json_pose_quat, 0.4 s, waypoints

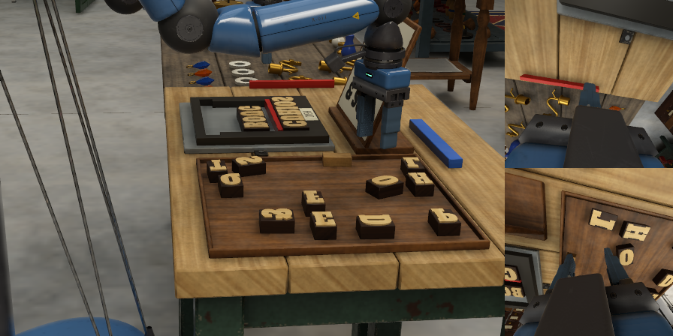R 574 -284 74, 0 0 -100, 25 -97 -1, 57. L 520 250 82, 0 0 -100, -99 13 0, 0. Base. Camera 39 -1546 536, 23 90 -36, 97 -24 2
{"right": {"position": [0.574, -0.284, 0.074], "rotation": [0.002, -0.992, -0.127, 0.002], "gripper": 0.057}, "left": {"position": [0.520, 0.250, 0.082], "rotation": [0.001, 0.661, -0.751, 0.002], "gripper": 0.000}, "base": [0.000, 0.000, 0.000]}

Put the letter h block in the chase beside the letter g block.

{"right": {"position": [0.614, -0.369, 0.065], "rotation": [-0.001, -0.999, 0.034, 0.000], "gripper": 0.060}}
